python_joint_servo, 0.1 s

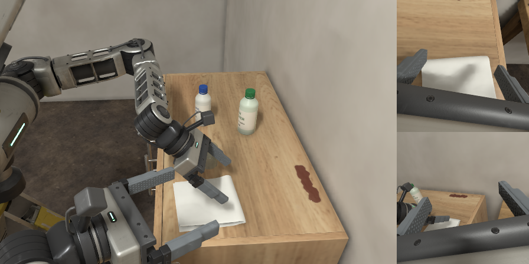R joints 25 40 17 137 -117 69 8, 448 -241 250, 88 47 -7, 47 -88 1, 110. L joints 97 17 -94 101 -130 75 81, 537 -26 75, 71 -14 -69, -20 -98 0, 110. Torso joints 248. Camera 443 -560 610, 5 80 -60, 100 -7 0
right.servo_j([0.439, 0.703, 0.295, 2.389, -2.037, 1.213, 0.146])
right.gripper.move(0.110)
left.servo_j([1.687, 0.289, -1.646, 1.766, -2.274, 1.311, 1.410])
left.gripper.move(0.110)
torso.move(0.248)

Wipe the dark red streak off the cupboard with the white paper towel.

right.servo_j([0.546, 0.742, 0.261, 2.364, -2.017, 1.251, 0.199])
left.servo_j([1.696, 0.289, -1.641, 1.765, -2.263, 1.314, 1.405])
torso.move(0.225)
